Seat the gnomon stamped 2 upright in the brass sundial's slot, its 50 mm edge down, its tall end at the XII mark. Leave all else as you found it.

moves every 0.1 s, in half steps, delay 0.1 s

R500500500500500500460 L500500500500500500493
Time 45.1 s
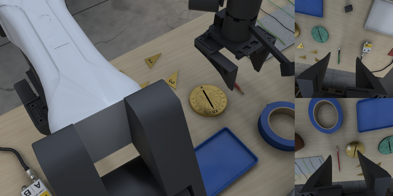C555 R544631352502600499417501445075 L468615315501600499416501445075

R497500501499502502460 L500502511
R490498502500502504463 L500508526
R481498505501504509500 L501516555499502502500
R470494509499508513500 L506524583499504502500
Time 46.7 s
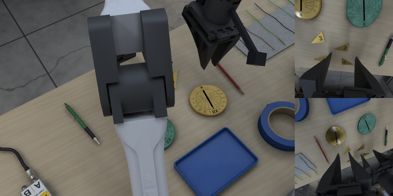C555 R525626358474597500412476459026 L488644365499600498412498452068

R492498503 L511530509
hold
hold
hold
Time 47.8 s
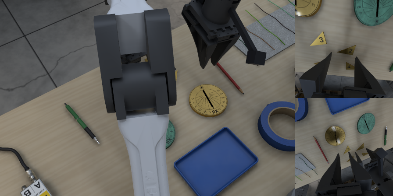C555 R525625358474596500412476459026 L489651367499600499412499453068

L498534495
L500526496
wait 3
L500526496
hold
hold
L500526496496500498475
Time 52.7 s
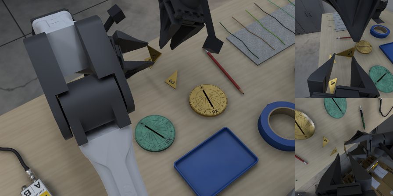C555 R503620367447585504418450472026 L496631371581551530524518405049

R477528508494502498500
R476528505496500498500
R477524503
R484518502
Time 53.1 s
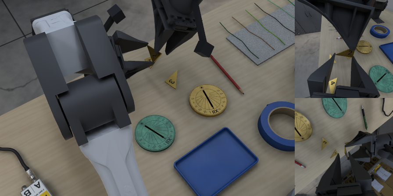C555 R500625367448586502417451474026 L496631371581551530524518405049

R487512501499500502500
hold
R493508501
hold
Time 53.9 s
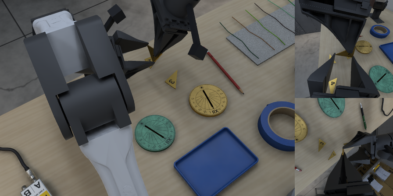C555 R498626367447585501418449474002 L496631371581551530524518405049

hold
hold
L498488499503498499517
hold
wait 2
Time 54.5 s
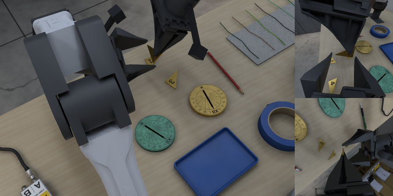C555 R498626367447585501418449474002 L496631371580551530524518405066

L490482498
L476474494
R506516496499500493500 L469468487507502505500
R517524490497500488500 L471468477513506516500
R534534482496498479500 L478476469515512526500
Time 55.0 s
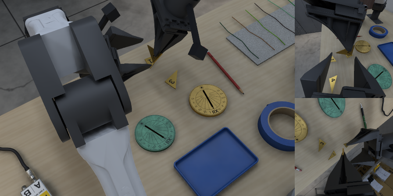C555 R498627367448585501418450474002 L493628370580551530524519405066

R553546468492496468500 L484478465515514530500
R569556460491496459500 L488480467515516530500
R579554457491494455500 L491482466517516531500
R582548459491494455500 L490484463515516532500
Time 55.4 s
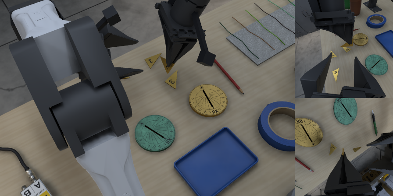C555 R507633362463593496411463474002 L490625364573562529511531405066

R584540460490494457500 L488486462513516531500
R578536464491496459500 L486488466512516529500
R572532468492496462500 L488492467511516526500
R557532474494496469500 L490492472508512523500
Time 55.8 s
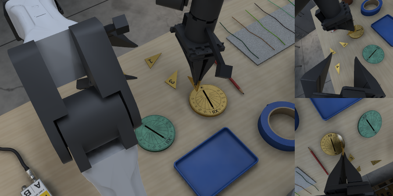C555 R522639355489599489405487472002 L488623358563573527494540409066

R537532483496498479500 L491492479504508517500
R521528491 L495492487502504510500
L497494492502502505500
hold
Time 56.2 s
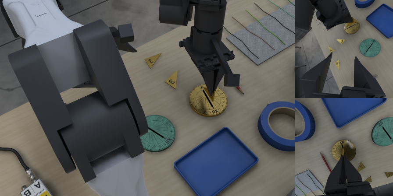C555 R529643352503599486404499471002 L487623354557578526483542411066

hold
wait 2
R500510500499500502500
R500512500500500506500
R503508499498500510500
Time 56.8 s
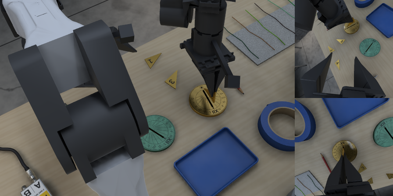C555 R529644352503599486404499472002 L487623354557578526483542411066

R502500501499500513500
R499498502
R497502501500500506500
R499506502
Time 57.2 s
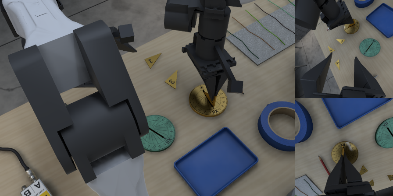C555 R530647352498599486404494472002 L487623354556578526483542411066

R501508503497500501500
R506506502498500499500
R512504503500500496500
R516504503
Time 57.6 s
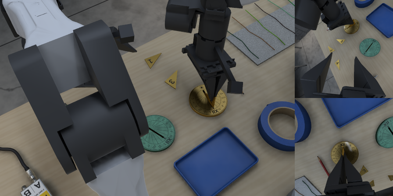C555 R530649352498599486404494472002 L487623354556578526483542411066

R520506504501500492500
R515510500503500488500
R510514496505500483500
R510514498
L498496495
hold
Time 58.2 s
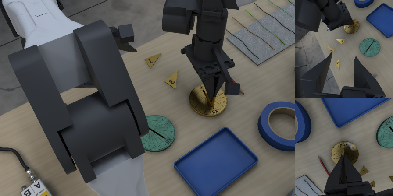C555 R530649351502599487404498472002 L487623354556578526483542411066

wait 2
R506514507503498493500
R501516513506498492500
R497516516509498495500
R494516519510498498500
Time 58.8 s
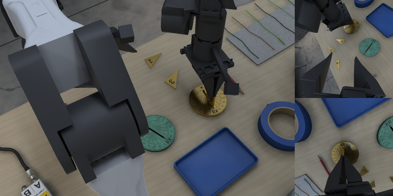C555 R530649352503599488404499472002 L487623354557578526483542411066

R494516515512498498500
R495514513516500503500
R496512516518502503500
R496512514519502506500
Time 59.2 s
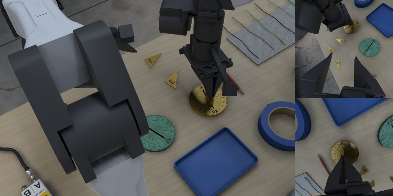C555 R529649352503600492404500471002 L487623354557578526483542411066

R500516511520502504500
R506522507518502503500
R513532505512500497500
R519540501507500490500
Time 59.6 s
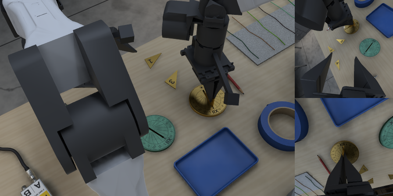C555 R529650352500600500404500472002 L487623354557578526483542411066

R522540500505500487500
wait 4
R511522500503500493500
R503508499501500498524
R501506498
R501506498
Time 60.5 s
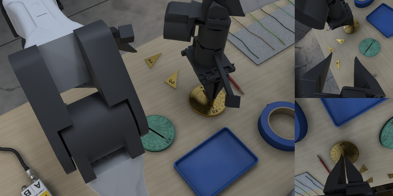C555 R529650352500600500404500471016 L487623354557578526483542411066

hold
R499502502
R499488502
R497468503
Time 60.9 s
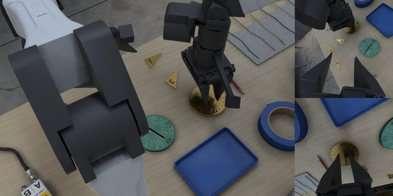C555 R530650352500600500404500471026 L487623354557578526483542411066

R494440504502500501500
R494416504501500503500
R497406503
R499408502
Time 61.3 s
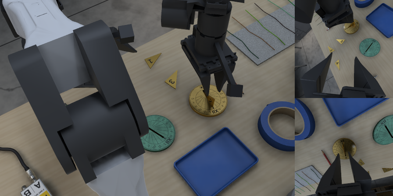C555 R529639352501600500404501471026 L487623354557578526483542411066

R502426501
R502446501
R501466503
hold
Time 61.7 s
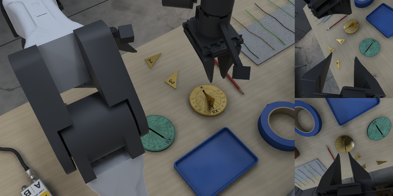C555 R530629352501600500404501471026 L487623354557578526483542411066

hold
hold
hold
hold
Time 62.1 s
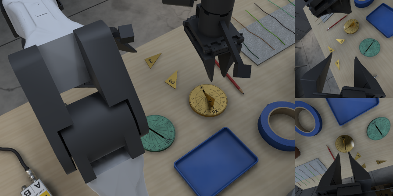C555 R530628352501600500404501471026 L487623354557578526483542411066

hold
hold
hold
hold
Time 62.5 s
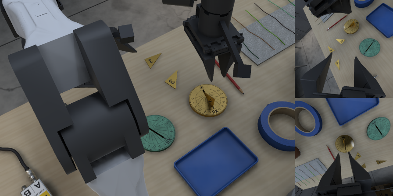C555 R530628352501600500404501471026 L487623354557578526483542411066

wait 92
R500488500
hold
hold
hold
hold
hold
hold
hold
hold
hold
hold
hold
hold
hold
hold
hold
hold
hold
hold
hold
hold
hold
hold
hold
hold
hold
hold
hold
hold
hold
hold
hold
hold
hold
hold
hold
hold
hold
hold
hold
hold
hold
hold
hold
hold
hold
hold
hold
hold
hold
hold
hold
hold
hold
hold
hold
hold
hold
hold
hold
hold
hold
done
